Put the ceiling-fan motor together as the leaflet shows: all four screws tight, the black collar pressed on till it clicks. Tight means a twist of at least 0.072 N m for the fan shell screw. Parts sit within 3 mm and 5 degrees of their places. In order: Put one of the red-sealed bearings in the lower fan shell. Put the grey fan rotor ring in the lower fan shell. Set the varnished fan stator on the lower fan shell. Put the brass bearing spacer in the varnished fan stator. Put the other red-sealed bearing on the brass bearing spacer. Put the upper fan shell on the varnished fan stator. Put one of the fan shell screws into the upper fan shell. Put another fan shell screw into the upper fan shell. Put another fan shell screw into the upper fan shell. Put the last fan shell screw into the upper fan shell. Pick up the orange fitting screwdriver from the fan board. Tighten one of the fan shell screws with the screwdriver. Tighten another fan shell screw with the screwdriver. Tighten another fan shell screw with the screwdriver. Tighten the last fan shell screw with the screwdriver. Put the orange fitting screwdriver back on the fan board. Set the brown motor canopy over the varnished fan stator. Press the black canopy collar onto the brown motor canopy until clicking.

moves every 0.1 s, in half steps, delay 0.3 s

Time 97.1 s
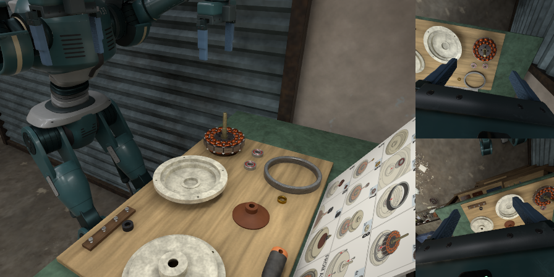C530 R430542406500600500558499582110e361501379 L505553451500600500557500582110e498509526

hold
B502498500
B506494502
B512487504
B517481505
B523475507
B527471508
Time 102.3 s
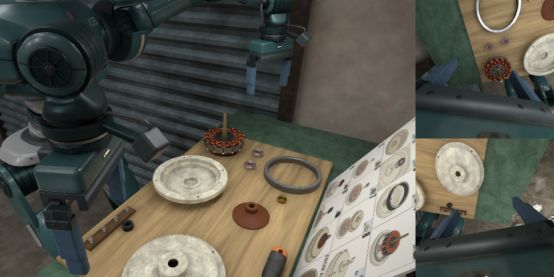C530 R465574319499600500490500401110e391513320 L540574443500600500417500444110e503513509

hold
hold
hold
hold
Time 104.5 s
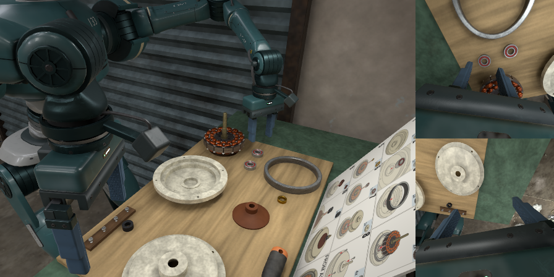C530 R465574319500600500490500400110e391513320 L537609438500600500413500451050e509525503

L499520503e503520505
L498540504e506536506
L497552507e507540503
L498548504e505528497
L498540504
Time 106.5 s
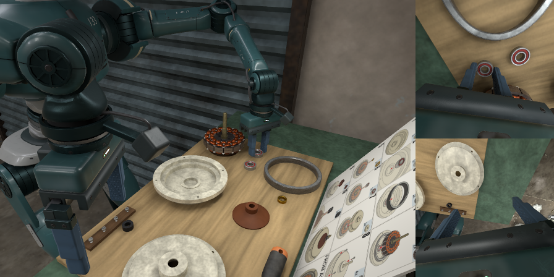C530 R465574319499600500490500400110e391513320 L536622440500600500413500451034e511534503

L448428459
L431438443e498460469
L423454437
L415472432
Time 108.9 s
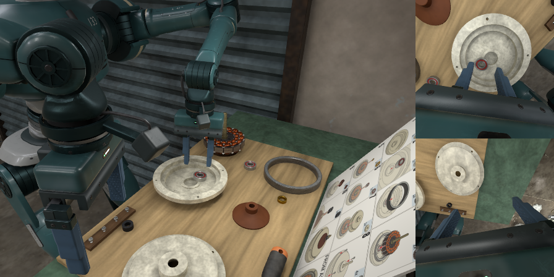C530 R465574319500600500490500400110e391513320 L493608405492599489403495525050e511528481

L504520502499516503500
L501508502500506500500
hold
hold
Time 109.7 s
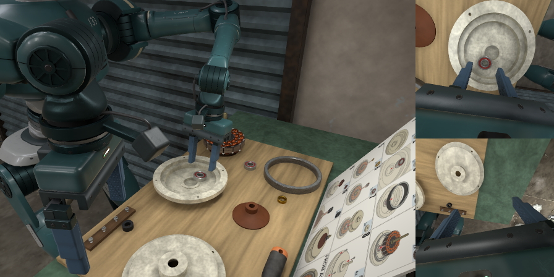C530 R465574319500600500490500400110e391513320 L494614406486599490414493551050e512533483

L497516499
L499504498
hold
L500498500501500502460
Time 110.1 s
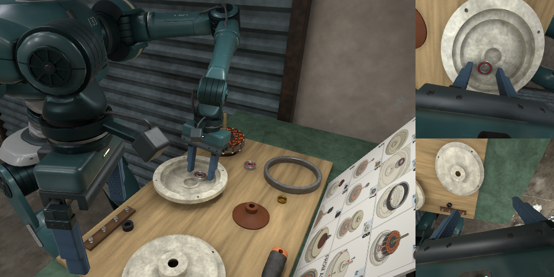C530 R465574319499600500490500400110e391513320 L494619406486599491414493551050e512536480

L500500500501500502460
L500500500500500500460
L500500500500500500465
hold
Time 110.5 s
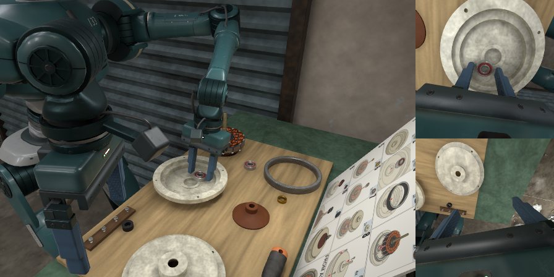C530 R465574319500600500490500400110e391513320 L494618405486599491414492551034e512536480

hold
L494480494503500493500
L486460488506500487500
L474452480509500480500
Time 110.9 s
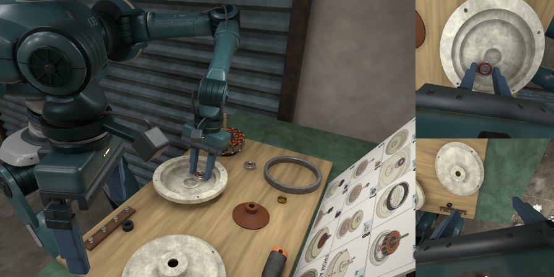C530 R465574319500600500490500400110e391513320 L494618406486599491414492551034e512536480

L469464479513500478500
L479480485510500485500
hold
hold
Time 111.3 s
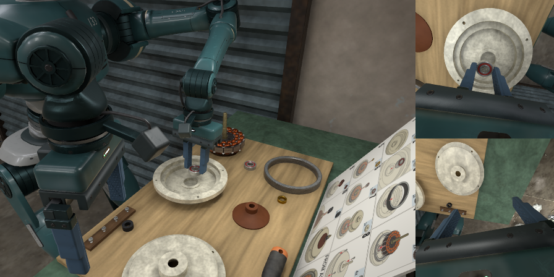C530 R465574319499600500490500400110e391513320 L489610402498600498414499551034e509528472

L501500502
L500502500
L498514501
L498528504
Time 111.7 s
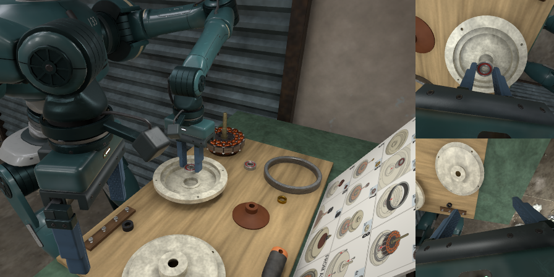C530 R465574319499600500490500400110e391513320 L488610401500600500414500551034e508527469

L498536504
L499536503
L500530500
L500522500e498508489
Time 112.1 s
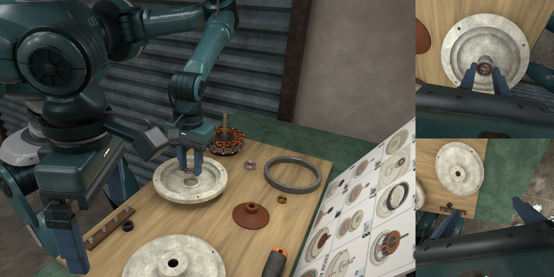C530 R465574319499600500490500400110e391513320 L488614402500600500414500551034e509530469

L500516500e499502494
L500514500
L501510502
hold
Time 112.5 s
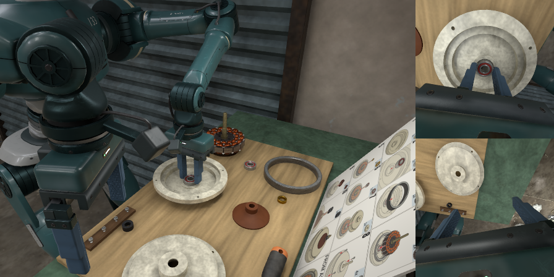C530 R465574319500600500490500400110e391513320 L488619402500600499414500551034e509532467

hold
L501504502502500499512
hold
hold
hold
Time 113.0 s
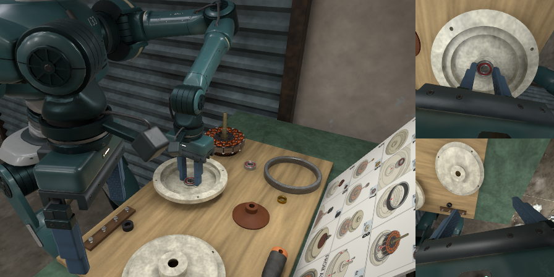C530 R465574319500600500490500400110e391513320 L488620402500600500414500551037e509532467

L495500503
L498480504
L507456503500500500508
L539452507
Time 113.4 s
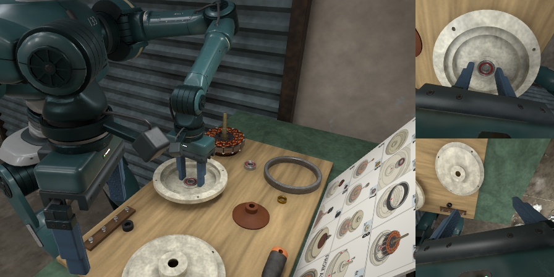C530 R465574319500600500490500400110e391513320 L488620402500600500414500551045e509532467

L572464511500500500512
L596482517
L603492516500500500510
L605496516
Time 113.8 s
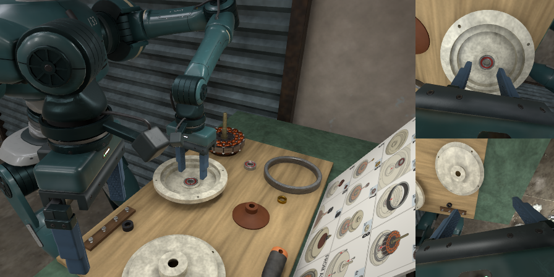C530 R465574319500600500490500400110e391513320 L493613403500600500414500551058e509529472

L604498517500500500510
L605498519
L605498516500500500506
L604498517
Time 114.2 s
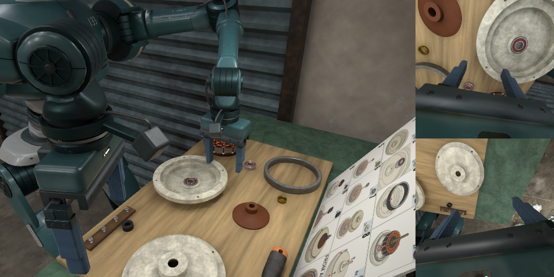C530 R465574319500600500490500400110e391513320 L514611406500600500414500551076e511531478

L604500517
L603498516
L597500514
L573514512
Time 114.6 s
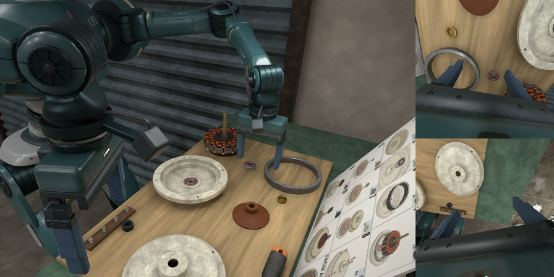C530 R465574319500600500490500400110e391513320 L536610410500600500414500551086e511535478

L545526508
L520520502
hold
L502500499
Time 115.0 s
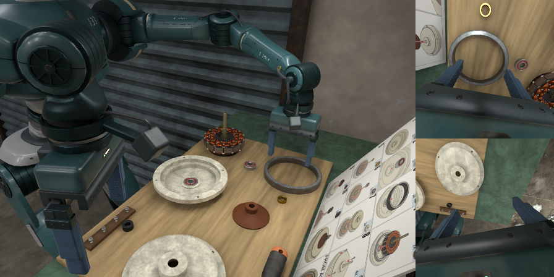C530 R465574319500600500490500400110e391513320 L555613413500600500414500551086e510541472

L500500500500498500500
hold
hold
L501516497
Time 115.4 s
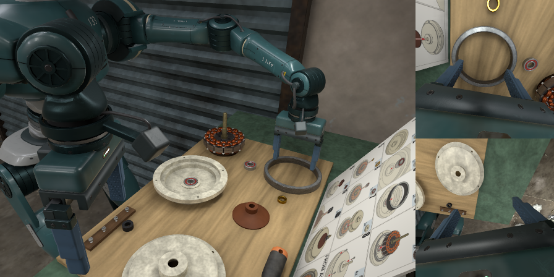C530 R465574319500600500490500400110e391513320 L556614413500600500414501551086e510541471

L500532496
L500540496
L501536497
L500530500
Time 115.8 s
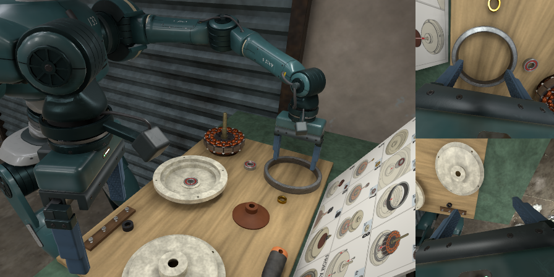C530 R465574319500600500490500400110e391513320 L555617413500600500413500550086e510543470

L500522500500500500524
L501512502
hold
L500500500
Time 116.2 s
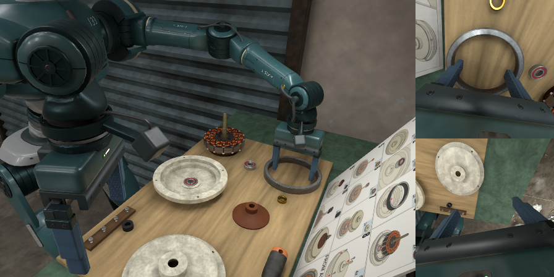C530 R465574319500600500490500400110e391513320 L555623412500600500413500550092e509547469

hold
hold
hold
hold
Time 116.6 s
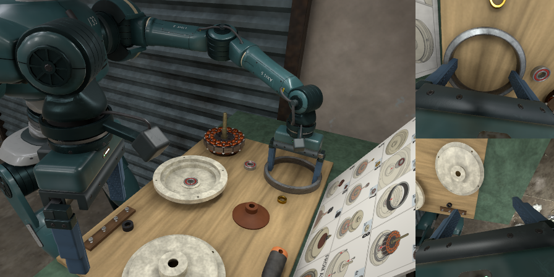C530 R465574319500600500490500400110e391513320 L555624412500600500413500550108e509547468

L497476499
L489452497
Re500500500 L467438492e507448528
L440446489e506444534
L426456489
L421462489
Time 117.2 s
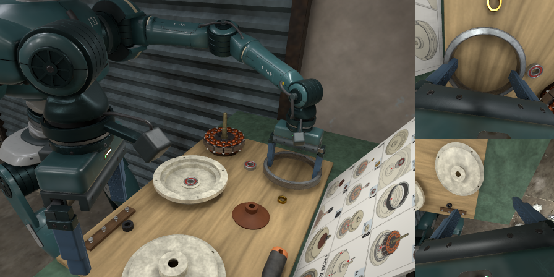C530 R465574319499600500490500400110e391513320 L551616411500600500413500550108e510542472

L418468488
L418476488500502500500
L415484486
L415492486500500500500
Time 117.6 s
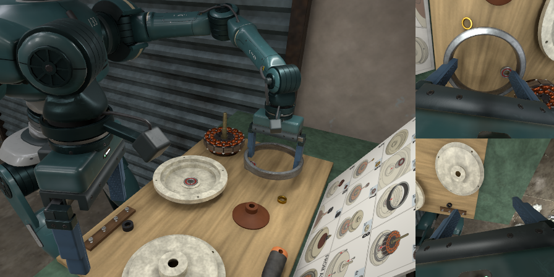C530 R465574319499600500490500400110e391513320 L534609409500600500413500550108e511533478

L415496486
L416498488
L416498488
L415500486
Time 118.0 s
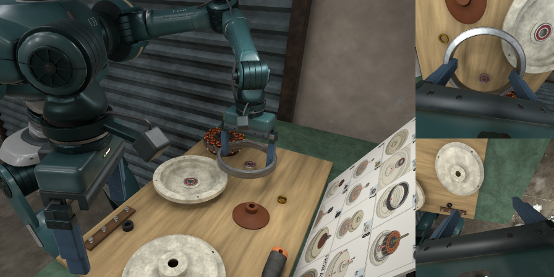C530 R465574319499600500490500400110e391513320 L519608407500600500413500550108e511529478

L414502484
L417504486e493488472
L423504488
L437504491
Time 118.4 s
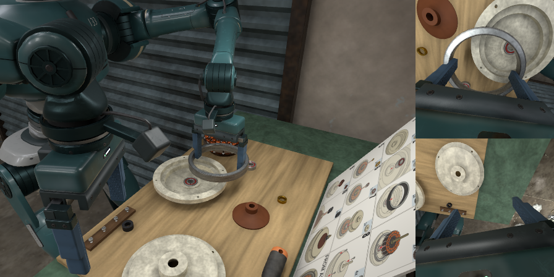C530 R465574319499600500490500400110e391513320 L499609404500600500413500550108e510528475

L462502495
hold
L500496500
L500496500
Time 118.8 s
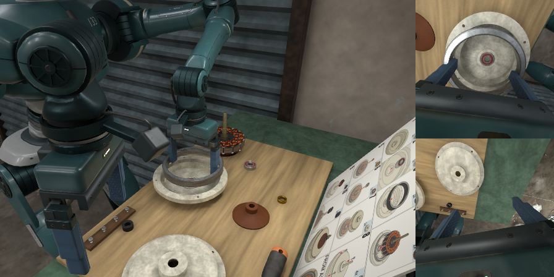C530 R465574319499600500490500400110e391513320 L488610402500600500414500550108e508527469

hold
L500498500
L500512500
L499526498498500501500
L499528498
L500518500
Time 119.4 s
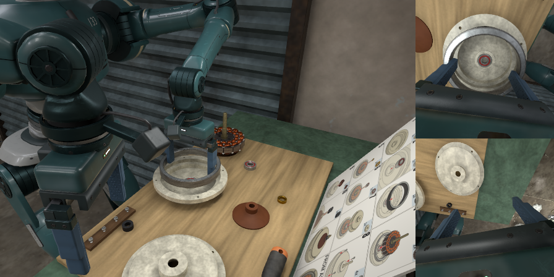C530 R465574319499600500490500400110e391513320 L488610402500600500414500550108e508527469

L500514500
L498512501
L500506500
hold
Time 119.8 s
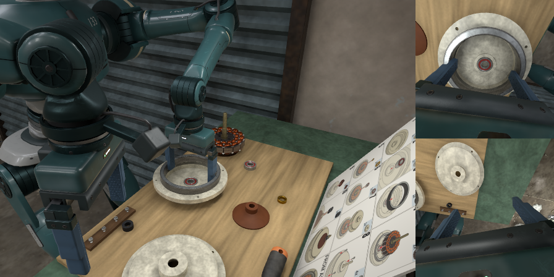C530 R465574319499600500490500400110e391513320 L488617402499600500414500550108e509530468

L500500500
hold
L500500500499500498490
L500500500499500498490
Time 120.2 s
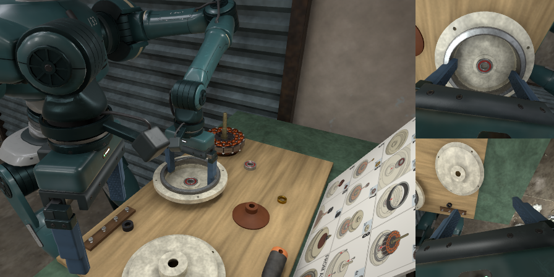C530 R465574319500600500490500400110e391513320 L488617402499600500414499550108e509531468

L500500500500500500490
hold
L501496502500500500495
L502478503
L505456513500500500486
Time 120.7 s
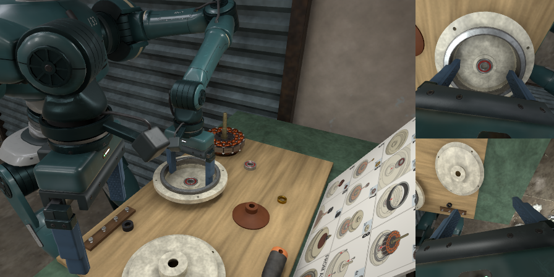C530 R465574319499600500490500400110e391513320 L488617402499600500414499550094e509531468

L518448538
L532450565500500500480e507462578
L540452579
L543452584502500499479
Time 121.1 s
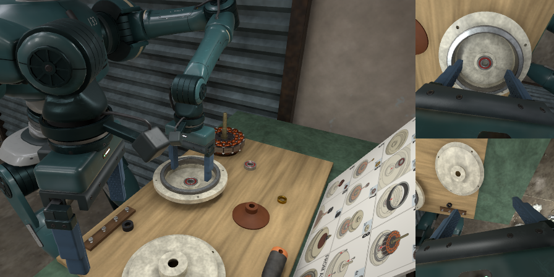C530 R465574319500600500490500400110e391513320 L489610405499600500414499550078e509527473

L541452585
L541452585502500499481
L542452582
L542452582502500499493
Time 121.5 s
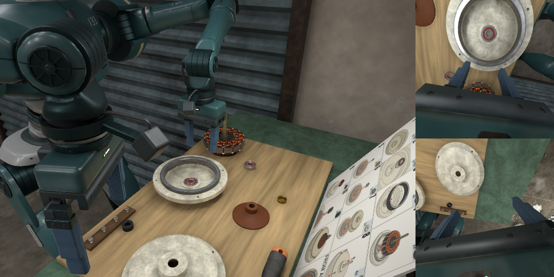C530 R465574319500600500490500400110e391513320 L497601420500600499414500550050e509521494

L542452582e472494589
L537458578
L530480561
L520502537
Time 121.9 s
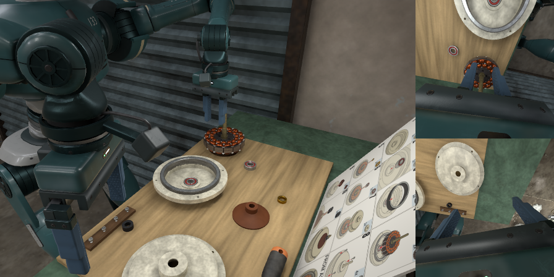C530 R465574319500600500490500400110e391513320 L507590439500600499414500550033e505520514

L510510517
hold
hold
hold
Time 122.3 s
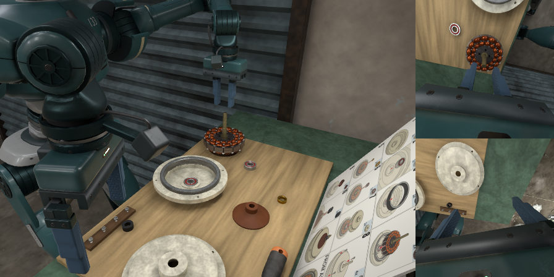C530 R465574319500600500490500400110e391513320 L511588448500600500414500550033e501522523

L501524502
L502546503
L501556502
L500554500
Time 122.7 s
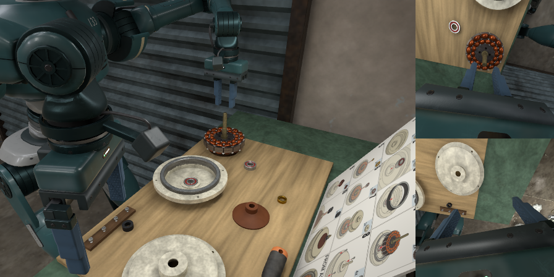C530 R465574319500600500490500400110e391513320 L511591449500600500414500550033e502523523

L500548500
L500536500e505506492
L500520500
hold
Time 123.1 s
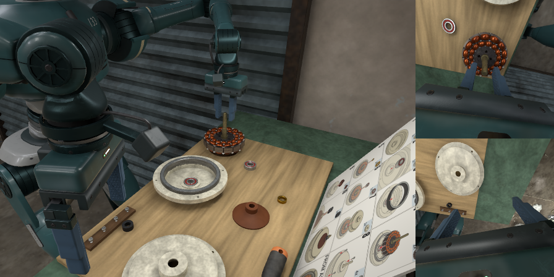C530 R465574319500600500490500400110e391513320 L511601449500600500414500550033e503527522

L500500500
L500500500500500500467
hold
hold
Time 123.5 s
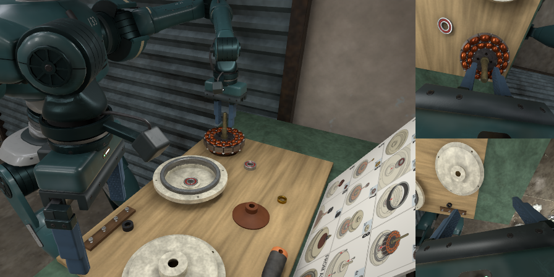C530 R465574319500600500490500400110e391513320 L511604449500600500414500550033e504527521

hold
hold
hold
hold
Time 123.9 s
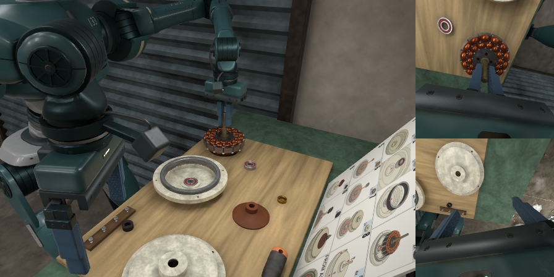C530 R465574319499600500490500400110e391513320 L511604449500600500414499550012e504527521

hold
L499472498
L495444491
L487424466
L473418444
L467430429e511458440
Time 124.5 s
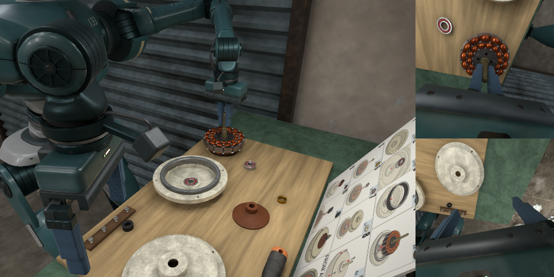C530 R466574319499600500490500400110e391513320 L511600449499600501414499550012e503526521

L464446424e511460428
L459466420e511468421
L458478418e510476415
L458490418e507482414
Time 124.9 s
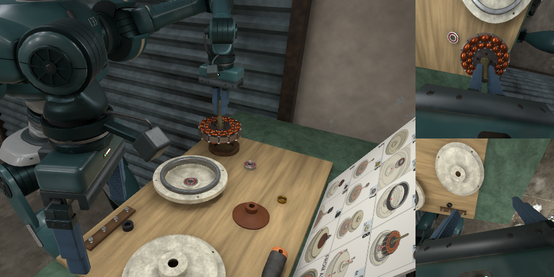C530 R466574319499600500490500400110e391513320 L505588436500600501414499550012e506518510

L458496418e503486412
L458502418e499492409
L459508420e496500411
L464512428e492502421
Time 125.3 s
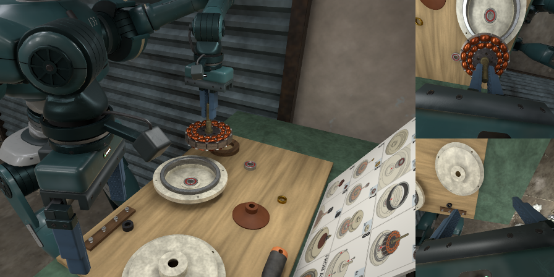C530 R466574319499600500490500400110e391513320 L496587418500600501413500550012e507515491

L470512441e491504433
L482502466e494502462
Le497500488
hold
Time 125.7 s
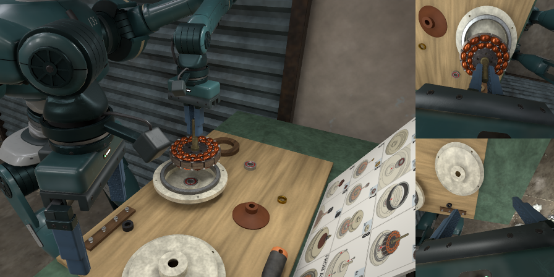C530 R465574318499600500490500400110e391513320 L489591403500600501414500550012e506516474

hold
hold
L498492501
L498498501
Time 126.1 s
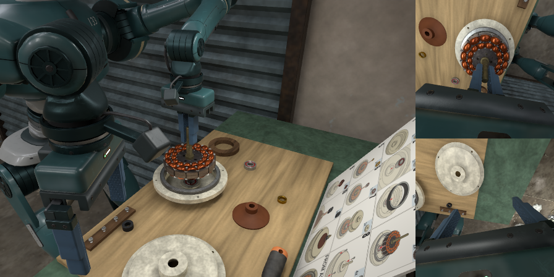C530 R466574319499600500490500400110e391513320 L488591402500600500414500550012e506516472

L500512500
L499518498
L499514498
L499508498
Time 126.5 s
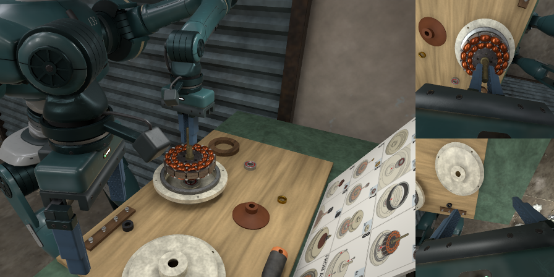C530 R465574319499600500490500400110e391513320 L488594402500600500414500550012e506517472

L498506501
L498502501
hold
L500492500
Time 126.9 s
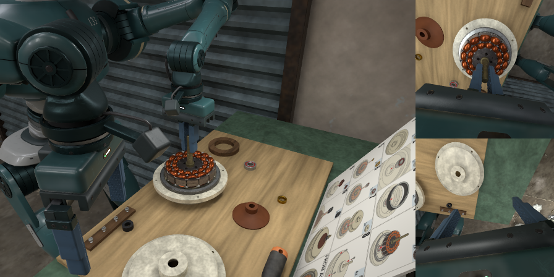C530 R465574319499600500490500400110e391513320 L488598402500600500414500550012e507519471

hold
hold
L498504501e498500497
L498516501e499508491
L498516501e500508493
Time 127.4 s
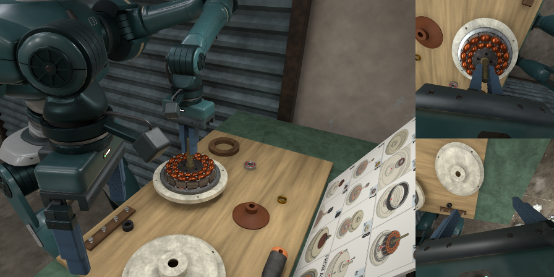C530 R465574319499600500490500400110e391513320 L488598402500600500414500550012e507520471

L500506500e500504496
L500498500500500500500e499500498
Le499498498
hold
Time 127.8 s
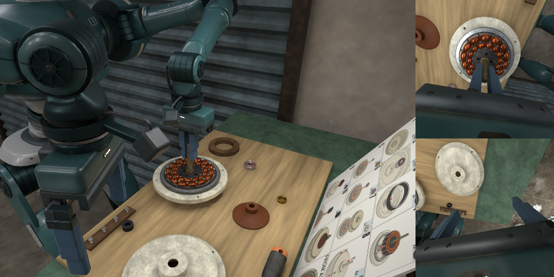C530 R465574319499600500490500400110e391513320 L488603402500600501414500550012e507521470

hold
L500502500500500500516
hold
hold
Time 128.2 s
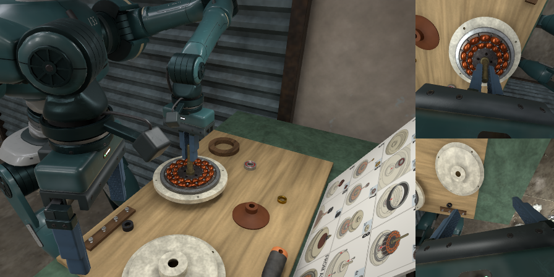C530 R465574319499600500490500400110e391513320 L488603402500600501414499550012e507522470

hold
L499498503
L498472501
L500442500
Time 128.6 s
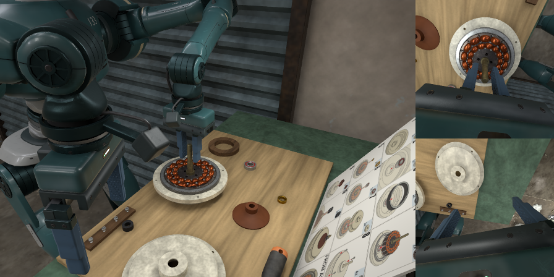C530 R465574319499600500490500400110e391513320 L488603401500600501414500550028e507522470

L504412500e490456518
L515408498500496500503e488454519
L547446488498480501500
L579498481497462502500
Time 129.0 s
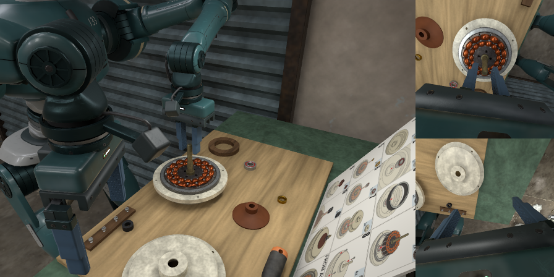C530 R465574319499600500490500400110e391513320 L489589401500600500413500550029e506517472

L598538477495454503500
L601554474494454501505
L597558475493456500500
L600558475493456500500
